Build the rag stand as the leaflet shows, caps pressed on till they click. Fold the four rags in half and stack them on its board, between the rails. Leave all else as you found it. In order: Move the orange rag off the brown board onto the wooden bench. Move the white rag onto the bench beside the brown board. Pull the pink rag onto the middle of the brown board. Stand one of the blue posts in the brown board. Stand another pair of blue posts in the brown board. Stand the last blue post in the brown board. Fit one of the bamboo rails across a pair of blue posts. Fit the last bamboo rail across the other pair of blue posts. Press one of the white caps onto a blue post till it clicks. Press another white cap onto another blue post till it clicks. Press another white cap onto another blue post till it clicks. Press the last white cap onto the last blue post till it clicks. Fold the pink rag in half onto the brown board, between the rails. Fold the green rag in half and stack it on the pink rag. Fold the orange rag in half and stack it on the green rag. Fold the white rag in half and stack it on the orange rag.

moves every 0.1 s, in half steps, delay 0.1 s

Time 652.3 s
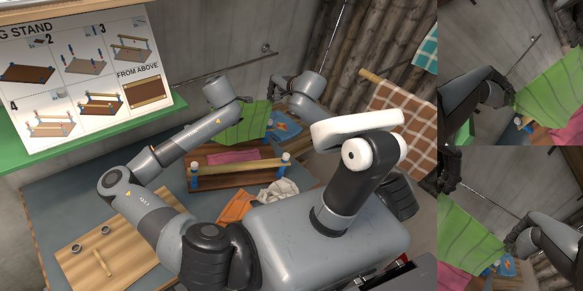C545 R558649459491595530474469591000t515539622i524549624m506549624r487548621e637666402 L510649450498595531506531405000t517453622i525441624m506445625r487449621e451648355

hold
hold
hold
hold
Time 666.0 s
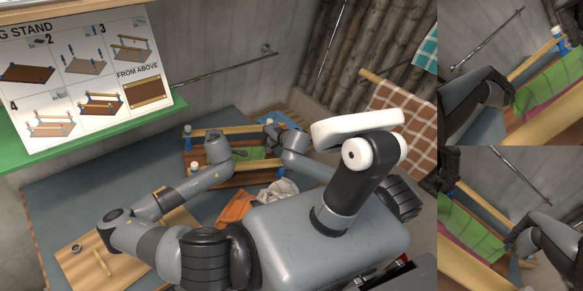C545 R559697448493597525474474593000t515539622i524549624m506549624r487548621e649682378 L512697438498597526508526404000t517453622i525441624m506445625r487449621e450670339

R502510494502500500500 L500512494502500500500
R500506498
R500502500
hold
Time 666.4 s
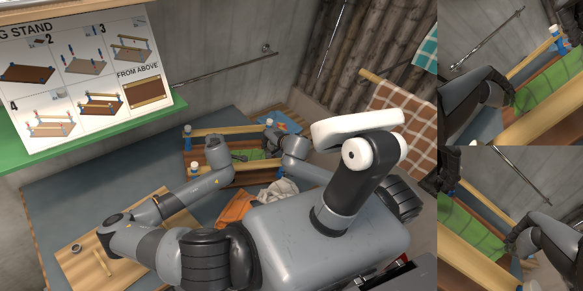C545 R560699446493596527473472592000t515539622i524549624m506549624r487548621e650682375 L512699437498596528508528404000t517453622i525441624m506445625r487449621e450671337

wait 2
R500502500 L498502500
R500506504500502500500 L498506504
R500508506 L498508506
R498508508500502500500 L498508508500502500500
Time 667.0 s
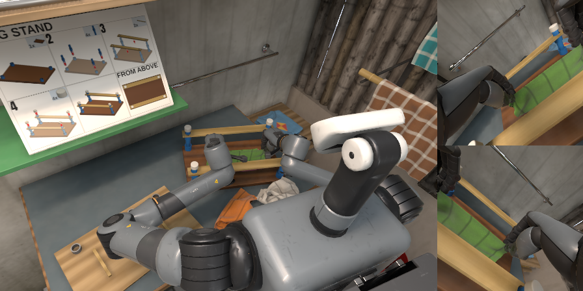C545 R560700447493596527474473593000t515539622i524549624m506549624r487548621e650682375 L512700438498596527508528404000t517453622i525441624m506445625r487449621e450671337

R498508508 L498508508
R498508506500502500500 L498508506
R500510506 L498508506
R500510506502502500500 L498508506
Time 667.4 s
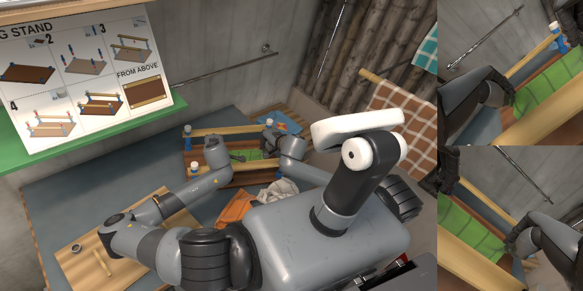C545 R559702448493596526475473593000t515539622i524549624m506549624r487548621e649683376 L511702439498596527507528404000t517453622i525441624m506445625r487449621e451672337

R500508508 L498508506500502502500
R500508508500502500500 L498508508
R498508508500502500500 L498506508e498496504
R498508508 L498506508502500498500e498496502
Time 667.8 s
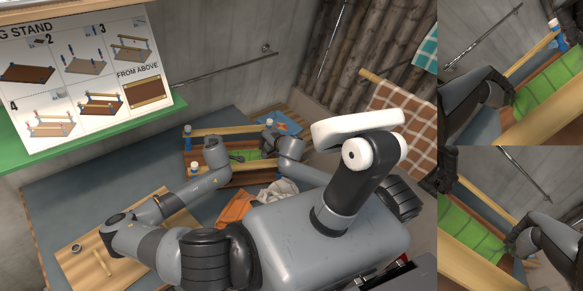C545 R559704450493596527477472593000t515539623i524549624m506549624r487548621e648684376 L511704441497596527506527404000t517453622i525441624m506445625r487449621e451672337

R498506508502502500500 L498508508
R500506508 L498508508
R500508508502502500500 L498506508502502500500
R500506508 L500506508
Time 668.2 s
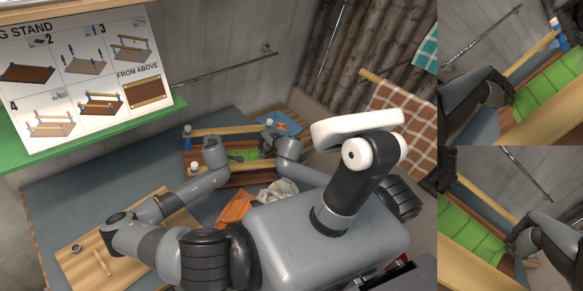C545 R558706452494596528478471593000t515539623i524549624m506549624r487548621e647685376 L510706443498596528506528404000t517453622i525441624m506445625r487449621e451672338

R498506508502502502500 L498508508
R499506510 L497506510502500500500
R499506510502502500500 L497504510
R497504510 L498506508502500500500
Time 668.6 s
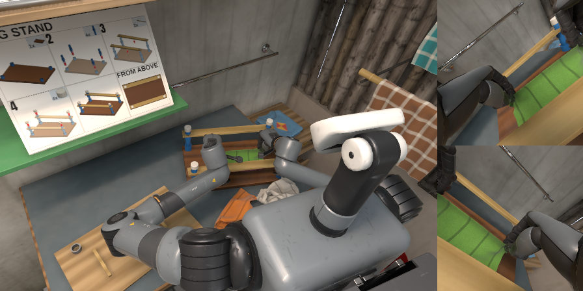C545 R558707454493595529479470593000t515539623i524549624m506549624r487548621e646685376 L510707445498596530506530405000t517453622i525441624m506445625r487449621e452672338

R498506508502502500500 L498506508
R500506508502502500500 L498506508502500500500
R500506508502502500500 L497506510
R499506510502502500500 L497506510502502500500
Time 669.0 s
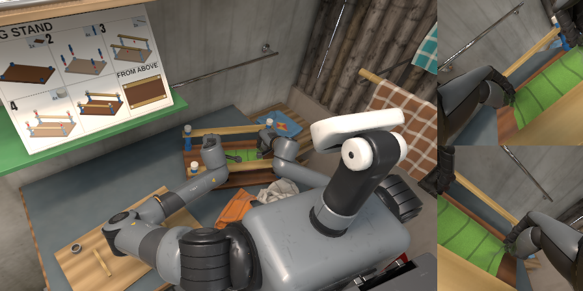C545 R557708456494595531481469593000t515539623i524549624m506549624r487548621e644686377 L509709447498595531506531405000t517453622i525441624m506445625r487449621e453673339

R499506510502502500500 L499504510504502500500
R498506508504502500500 L498506508504500500500
R498506508504502500500 L498508508504500500500
R500506508504502500500 L498506508504500500500
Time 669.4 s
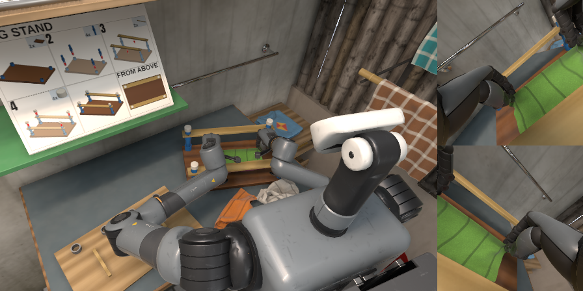C545 R557710458494594533482467593000t515539623i524549624m506549624r487548621e643687377 L509710449498594533505533406000t517453622i525441624m506445625r487449621e454673339

R500506508 L498506508504500500500
R500506508504502502500 L497504510
R499504510 L499504510504500500500
R497506510504500500500e500498504 L498504508506498500500
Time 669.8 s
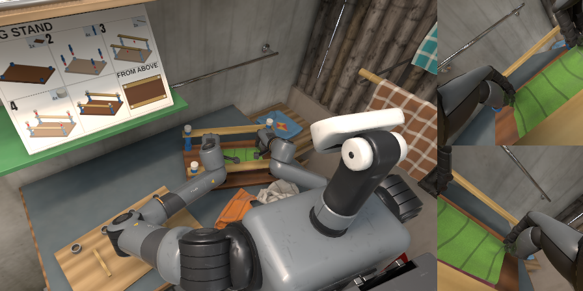C545 R557711460493593535483464592000t515539623i524549624m506549624r487548621e642687377 L509711451498594535504535406000t517453622i525441624m506445625r487449621e455674339

R497506510506500500500e500498504 L498506508
R500506508506502500500 L497506510504500500500
R500504508506502500500 L497506510506500500500
R499504510506502500500 L498506508506500500500
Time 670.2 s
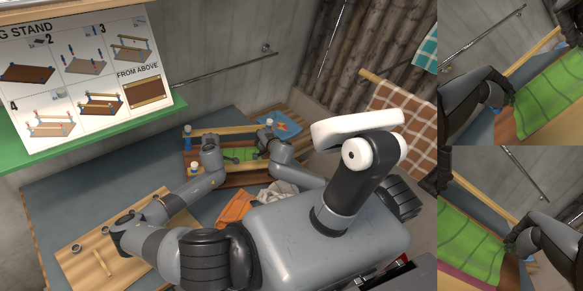C545 R556712462493592539484461591000t515539623i524549624m506549624r487548621e642687377 L508712453497592538505538408000t517453622i525442624m506445625r487449621e456676340

R499506510504502502500 L498504508506500500500
R497506510504502502500 L497506510506498500500
R497506510506502500500 L497506510506498500500
R500504508506500500500 L498506508506500500500
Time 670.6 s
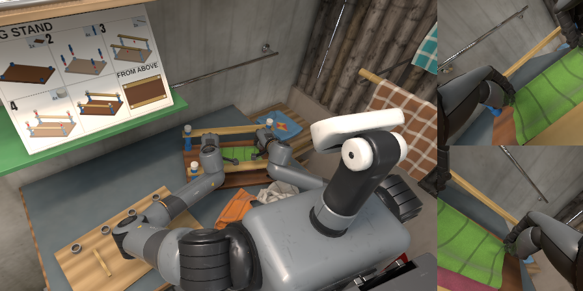C545 R556713465493591542486458589000t515539623i524549624m506549624r487548621e640688377 L508713455497591542506542410000t517453622i525442624m506445625r487449621e458678339

R500506508504500500500 L500504508
R500504506504502500500 L500504506504500500500
hold
hold
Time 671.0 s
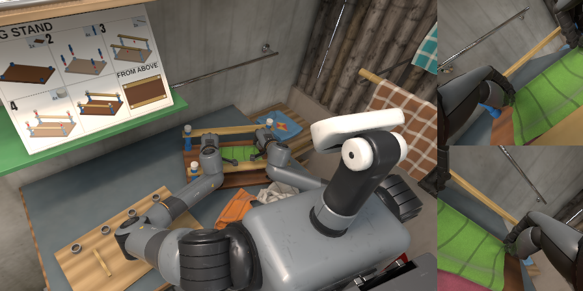C545 R555714466493589545487455588000t515539623i524549624m506549624r487548621e639689377 L508715457496589545505545411000t517453622i525442624m506445625r487449621e459679339

R500500500
hold
R500502500500498500500 L498500500498500500500
R500504500496498500500 L498502500496500500500
R502506500494498500500 L500506500494500500500
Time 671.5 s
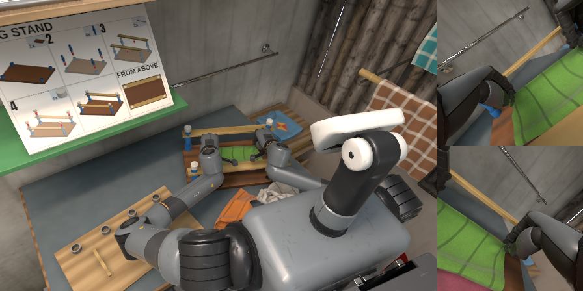C545 R555715466493589544486455588000t515539623i524549624m506549624r487548621e640689377 L507715457497590544506544411000t517453622i525442624m506445625r487449621e459679339

R502506500492496498500 L500508500490498497500e495488512
R502510498490496497500 L500508498488498497500
R500510496490496497500 L500508496490498499500
R502508494490496497500 L500506494490500499500
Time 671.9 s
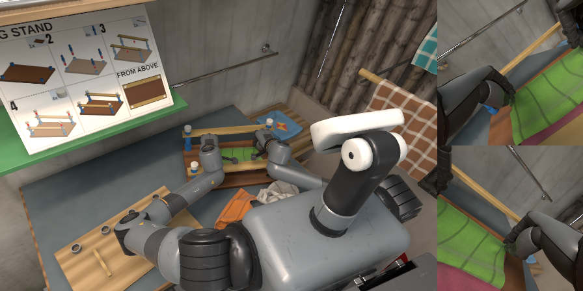C545 R555717466493592538483461591000t515539623i524549624m506549624r487548621e640688378 L508717456498593538507538408000t517453622i525442624m506445625r487449621e458677341

R502506494490498499500 L502506494490500499500
R500506494490498499500 L500506492490498499500
R500506494490498497500 L500506492490498499500
R502506492490498497500 L500506492490498499500
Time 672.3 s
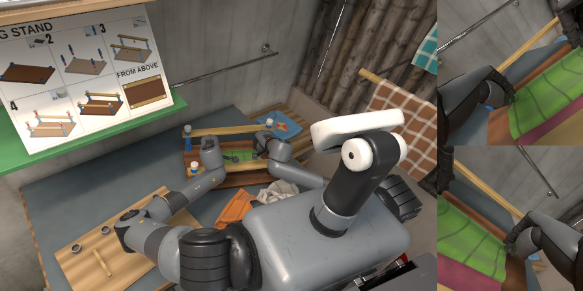C545 R556718464493595531481468593000t515539623i524549624m506549624r487548621e641687379 L508718455498595531508531405000t517453622i525441624m506445625r487449621e458676343

R502506492490498497500 L502506492490498499500
R502506492490498497500 L502506492492498500500
R502504492490498497500 L502504492492500500500
R502504492492500498500 L500504492490500499500
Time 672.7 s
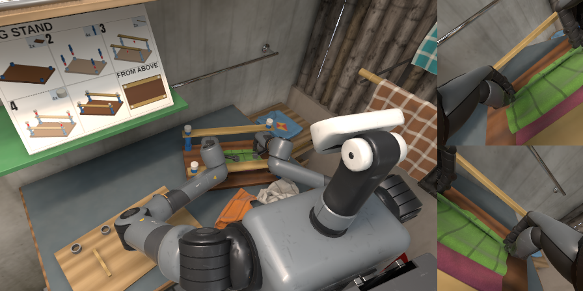C545 R556720462495597524479476595000t515539623i524549625m506549624r487548621e641687380 L508720453498597524509524403000t517453622i525441624m506445625r487449621e458675344

R502504492492500498500 L500504492492498500500
R500504492492498500500 L500504494494498500500
R502502496494498500500 L500504494494498500500
R502502498
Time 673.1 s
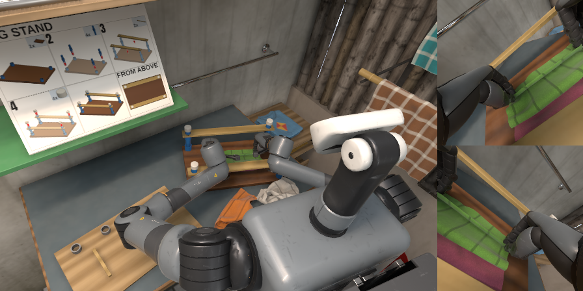C545 R556721460495598518478481596000t515539623i524549625m506549624r487548621e641686380 L509721451498598519510519402000t517453622i525441624m506445625r487449621e458674344

L500500500498500500500
hold
hold
hold
R500498498498500500500 L500498498
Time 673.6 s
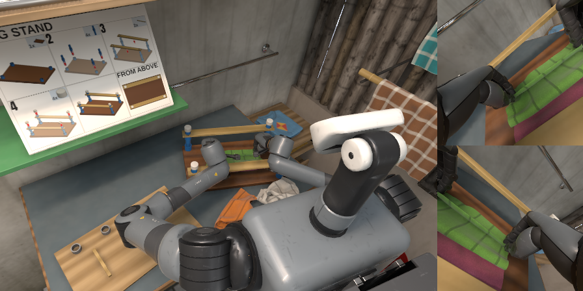C545 R556721460496598518477482596000t515539623i524549625m506549624r487548621e641686381 L509721451498598517510517402000t517453622i525441624m506445625r487449621e458674345

R500492498e504492506 L500494498498500500500
R500488498498502498500 L500490498
R500488498 L500488498498500500500
R500488498498500500500 L500488496
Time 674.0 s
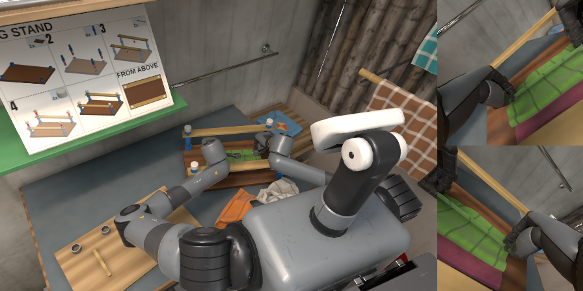C545 R557719460497599516478483596000t515539623i524549625m506549624r487548621e641685382 L509719451498599516510516402000t517453622i525441624m506445625r487449621e458673345

R500488498496500500500 L500488496498500500500
R502488498 L500488498
R502488498498500498500 L500488498498500500500
R500490496 L500488498496500500500
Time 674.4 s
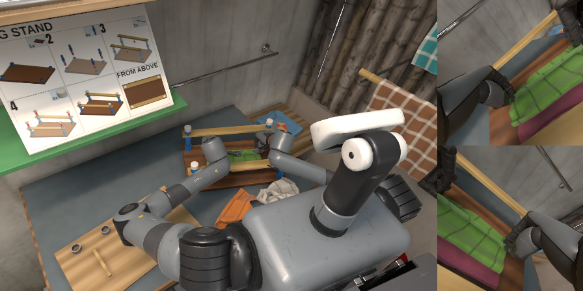C545 R557717459497599514478485596000t515539623i524549625m506549624r487548621e641684383 L509717450499599515510515402000t517453622i525441624m506445625r487449621e457672345

R500490496498500500500 L500488498
R500488496496500500500 L500488498
R500488498 L500488496498500500500
R500488498 L500488496
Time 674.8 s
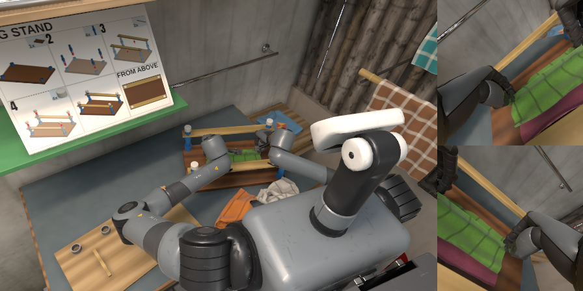C545 R557714459497599512478487597000t515539623i524549625m506549624r487548621e641684383 L509714449499599513510513401000t517453622i525441624m506445625r487449621e457671346

R502488496498500500500 L500490496
R502488496 L500490496498500500500
R500490496 L500490494
R500490494 L500490494
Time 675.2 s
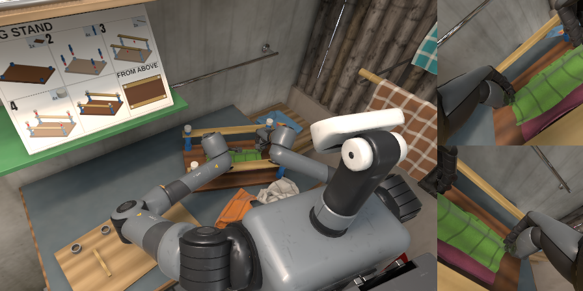C545 R557712458497599512478488597000t515539623i524549625m506549624r487548621e641683384 L509712449499599512510512401000t517453622i525441624m506445625r487449621e456670346

R502490494 L500490494
R502490494498500498500 L500490494e494490502
R500490494 L502490494
R500490496 L500490494498500500500
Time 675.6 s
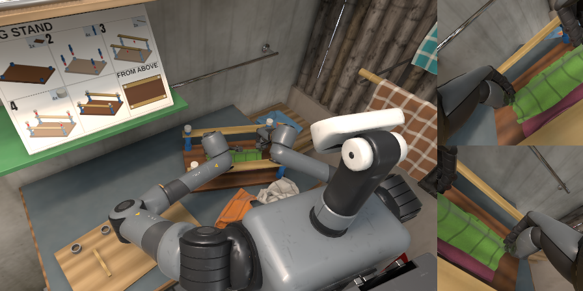C545 R557710457498599511478489597000t515539623i524549625m506549624r487548621e642683384 L510710447499599512510512401000t517453622i525441624m506445625r487449621e455669346

R502490494 L500490494
R502490494 L500488496
R500490494 L500488494
R500490494 L500490494
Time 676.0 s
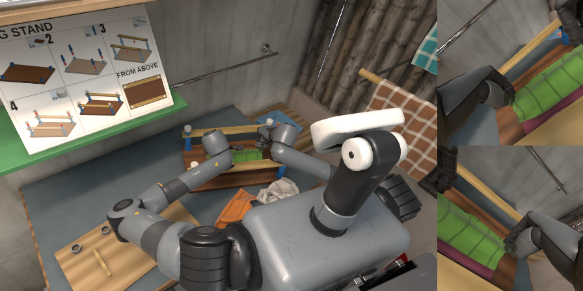C545 R557708455498599511478489597000t515539623i524549625m506549624r487548621e642682384 L510708446499599511510511401000t517453622i525441624m506445625r487449621e455668346

R502490494 L500492494
R502490494498500500500 L502490494
R500490494 L502490494
R500490494 L500490494498500500500
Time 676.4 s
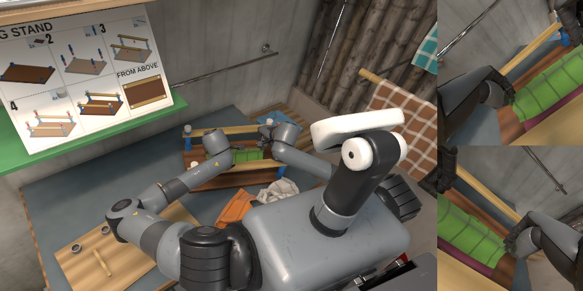C545 R558706454498599510478490597000t515539623i524549625m506549624r487548621e642682384 L510705445499599511510511401000t517453622i525441624m506445625r487449621e454668346

R502490494 L500490494
R502490492 L500490492
R502492492 L503492490
R502492492498500500500 L501494490
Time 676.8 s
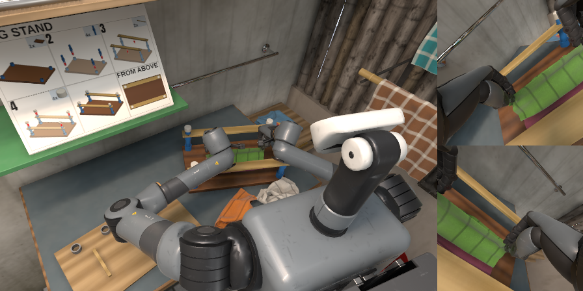C545 R558704453498599510478490597000t515539623i524549625m506549624r487548621e643682384 L510703443499599510510511401000t517453622i525441624m506445625r487449621e453667345

R500492492 L500492492498500500500
R500492492 L500492492
R503494490 L502492492
R503494490498500498500 L503494490498500500500
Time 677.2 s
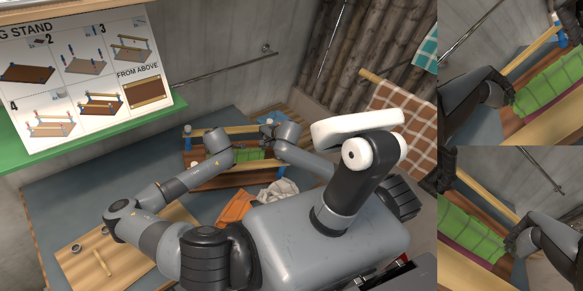C545 R558702451498600509478491597000t515539623i524549625m506549624r487548621e643682384 L511702441499600510510510401000t517453622i525441624m506445625r487449621e452667345

R503494490 L503494490
R501494490498500500500 L501494490498500500500
R503494490e506496500 L501496490
R503496490496500500500e506494502 L503498490498500500500
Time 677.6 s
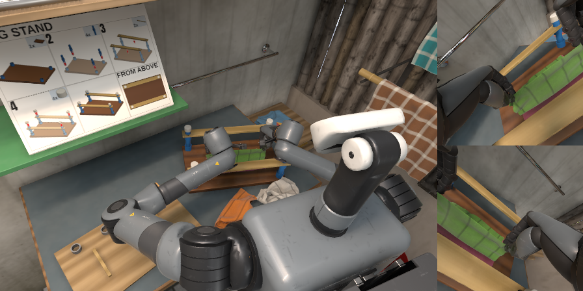C545 R559701449498600508478492597000t515539622i524549625m506549624r487548621e643682384 L511701439499600508510509401000t517453622i525441624m506445625r487449621e452667344

R503502490 L503500490496500500500
R501502490496500498500 L501502490494500500500
R501504488494500498500 L501504490494500500500
R500504492494500500500 L500504492494500500500
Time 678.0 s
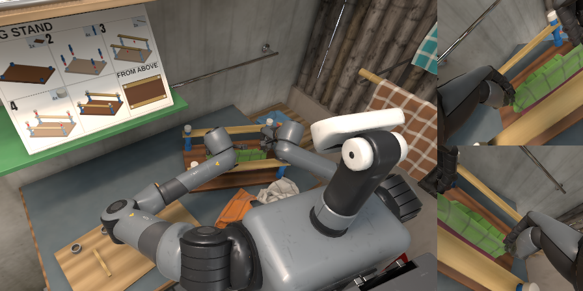C545 R559701446499600505478495597000t515539622i524549625m506549624r487548621e644681384 L512701437500600505510505401000t517453622i525441624m506445625r487449621e452666344

R502508498496500500500 L500508498
R502510502496500500500 L500510502496500500500
R500512502496500498500 L500512502496500500500
R500512502496500498500 L500510502496500500500
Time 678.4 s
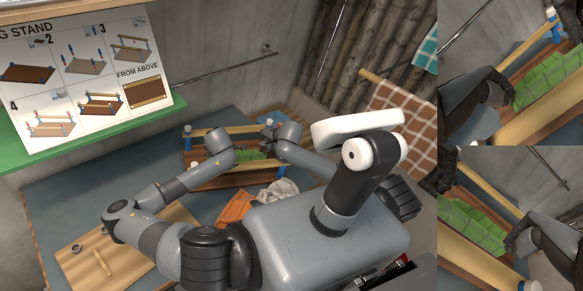C545 R559703446500600501478499597000t515539622i524549625m506549624r487548621e644681384 L512703437500600502510502401000t517453622i525441624m506445625r487449621e452667344

R500510502 L500512502
R500508504498500500500 L498510504498500500500
R500508506 L498508506
R500508508 L498506508
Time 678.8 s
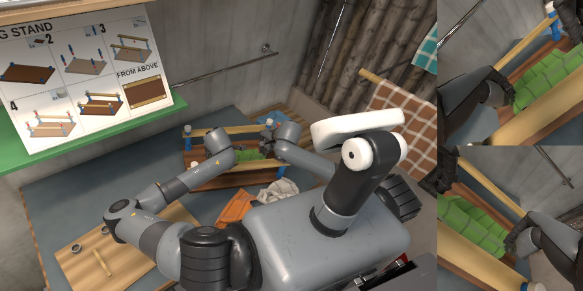C545 R559705446500600500478500597000t515539622i524549625m506549624r487548621e643682384 L511705437500600500510500401000t517453622i525441624m506445625r487449621e453667345

R500510508 L498508508
R498508508 L498508508
R498506506 L500506506
hold
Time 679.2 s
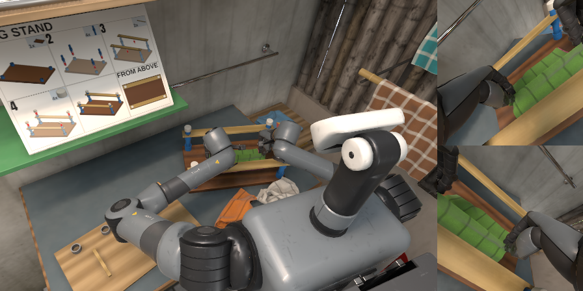C545 R559707448500600500478500597000t515539622i524549625m506549624r487548621e643682384 L511707439500600500510500401000t517453622i525441624m506445625r487449621e454667346

hold
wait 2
R500502502 L498502502502500500500
R500506506502500500500 L498506506
R500508508504500500500 L498508508502500500500
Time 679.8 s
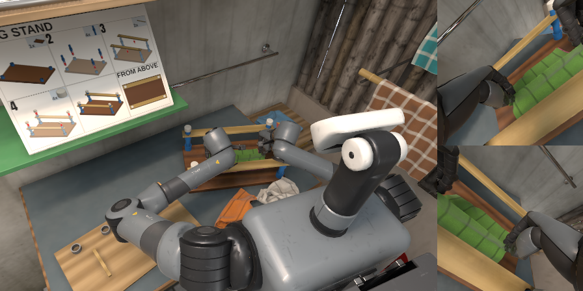C545 R559707448500600500478500597000t515539622i524549625m506549624r487548621e642682384 L511707439500600501510501401000t517453622i525441624m506445625r487449621e454668346

R500508506504500502500 L500508508504500500500
R500506506504500502500 L500508506504500500500
R500506508504500500500 L498508506504500500500
R500508508504500500500 L498508506504500500500
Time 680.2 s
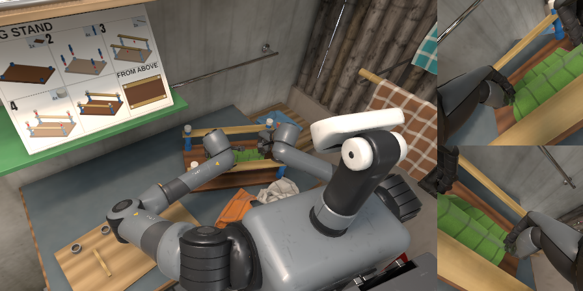C545 R558709450499600503478497597000t515539622i524549625m506549624r487548621e643682384 L511709441500600503510503401000t517453622i525441624m506445625r487449621e454669346

R500508508 L498508508504500500500
R500508508504500500500 L498508508504500500500
R500508508504500500500 L498508508504500500500
R500508506504500502500 L498506506504500500500
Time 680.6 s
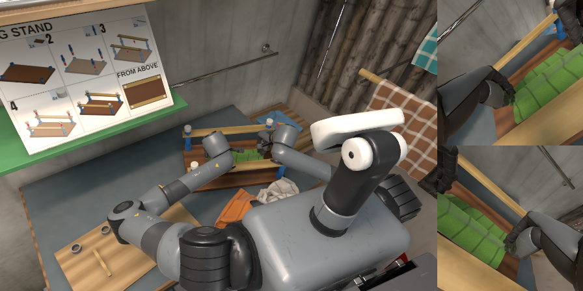C545 R558711452499600505478495597000t515539622i524549625m506549624r487548621e642683383 L510711443499600506510506401000t517453622i525441624m506445625r487449621e455669345

R500508506506502502500 L498506506506500500500
R500508506506502500500 L498508508506500500500e498500498
R500508506506500500500 L498508508506500500500
R500508508506500502500 L498508508506500500500
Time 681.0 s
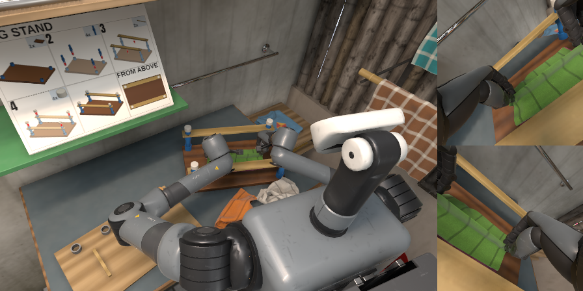C545 R558712454498600509478491597000t515539623i524549625m506549624r487548621e642683382 L510712444499600509510509401000t517453622i525441624m506445625r487449621e455670345

R500508508506500502500 L498510506506500500500
R500508506506500500500 L498508506506500500500
R500508506506500500500 L498508506506500500500
R500510506 L498510504504500500500
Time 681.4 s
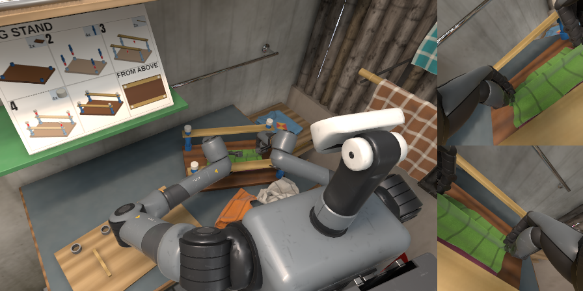C545 R558714455497599513478487597000t515539623i524549625m506549624r487548621e643684381 L510714446499599514510514401000t517453622i525441624m506445625r487449621e455671344

R500510504504500500500 L500510504504500500500
R500510504504500500500 L500510504504500500500
R500510502 L500508502
R500506500502500500500 L500506500502500500500
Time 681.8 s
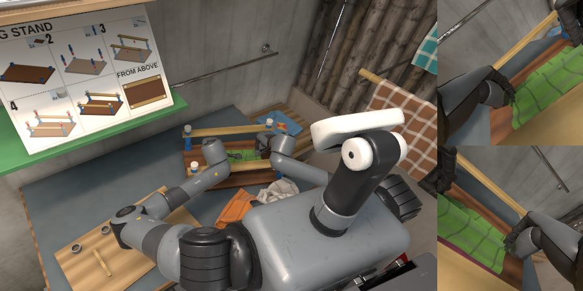C545 R557716457497599516478484596000t515539623i524549625m506549624r487548621e642685381 L509716447498599517510517402000t517453622i525441624m506445625r487449621e456673343

hold
hold
R500500500
R500502500498500500500 L500500500498500500500
R502502498494500500500 L500502498494500500500
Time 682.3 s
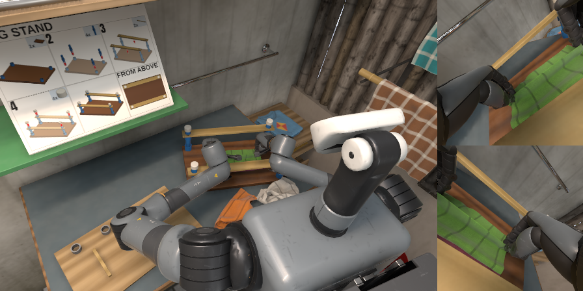C545 R557717457496598517478483596000t515539623i524549625m506549624r487548621e642685380 L510717447498598518510518402000t517453622i525441624m506445625r487449621e456673343

R502502496492500500500 L500502496490500499500
R502504492490500497500 L500504494488500499500
R500506492486500497500 L500506494486498499500
R500506494484500497500 L500506494484498499500
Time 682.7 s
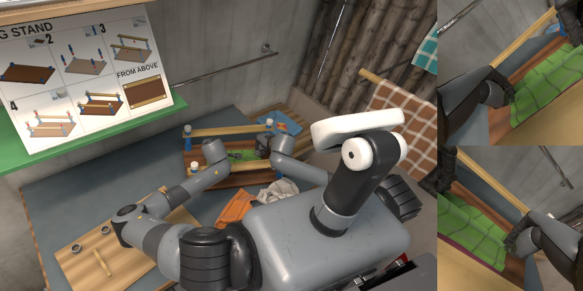C545 R558718456497599511478488597000t515539623i524549625m506549624r487548621e642685381 L510718447499599511510511401000t517453622i525441624m506445625r487449621e457672345

R500508496486500497500 L500506496486500499500
R500508498490498497500e499492512 L500506498490500499500
R500506498492498498500 L500506498494500500500
R500504500 L500506498
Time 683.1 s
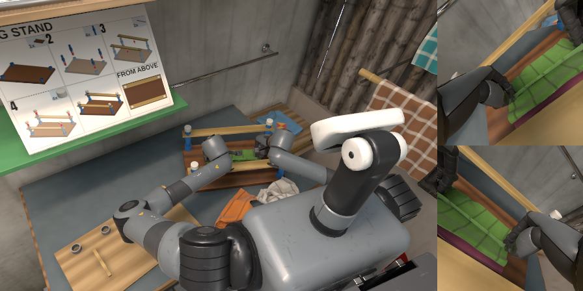C545 R558720454499600502478498597000t515539622i524549625m506549624r487548621e641684383 L510720445500600501511501401000t517453622i525441624m506445625r487449621e458671347

L500504500498500500500
R500502500
hold
hold
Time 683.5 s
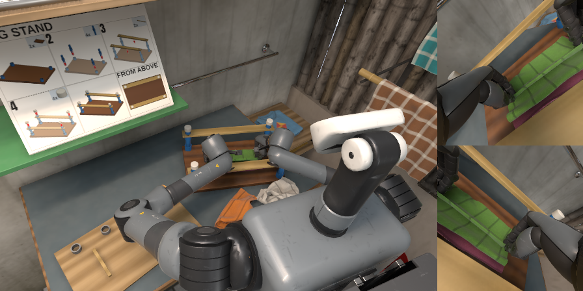C545 R558720454500600500477500597000t515539622i524549625m506549624r487548621e641684384 L510720445500600500511500401000t517453622i525441624m506445625r487449621e458671347

hold
R500498502 L498500502502500500500
R500498504502502500500 L498500504
R500500508504502500500 L498500508502500500500
R499500510504500500500 L499500510504500500500
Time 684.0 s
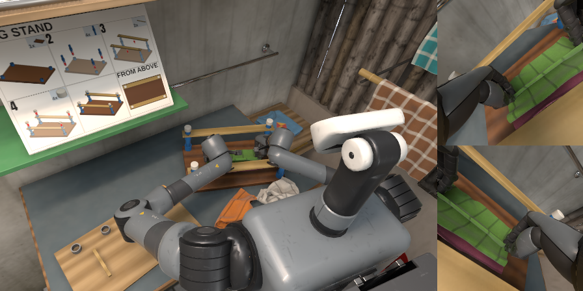C545 R557720455500600500478500598000t515539622i524549625m506549624r487548621e640684384 L510720446500600500511500401000t517453622i525441624m506445625r487449621e458671347

R499500510504500500500 L499500510506500500500
R501500510504500500500 L497500510
R499500510504500502500 L497500510504500500500
R499498512506500502500 L497498510506500500500
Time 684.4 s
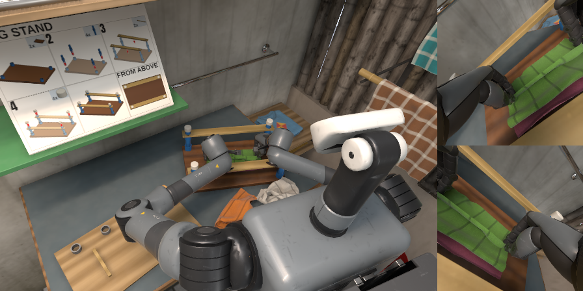C545 R557720457499600504478496597000t515539622i524549625m506549624r487548621e640684384 L510720448500600504510504401000t517453622i525441624m506445625r487449621e459671348

R499500510506500500500 L497500510506500500500
R499500510504500500500 L497500510504500500500
R499500510504500500500 L497500510504500500500e498496502
R499500510506500500500 L497500510506500500500
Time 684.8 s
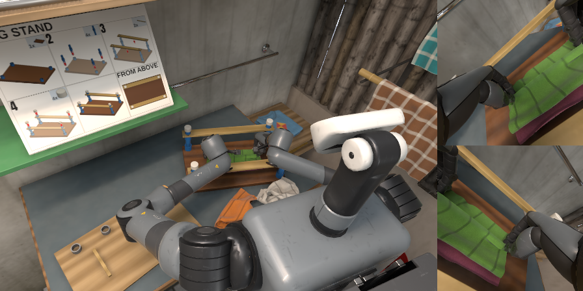C545 R557720459498600507478493597000t515539622i524549625m506549624r487548621e640684384 L509720450499600507510507401000t517453622i525441624m506445625r487449621e459672348

R497500510506500502500 L497500510506500500500
R499500510504500502500 L498500508506500500500
R500500508504500500500 L498500508
R500500506504500500500 L500502506502500500500
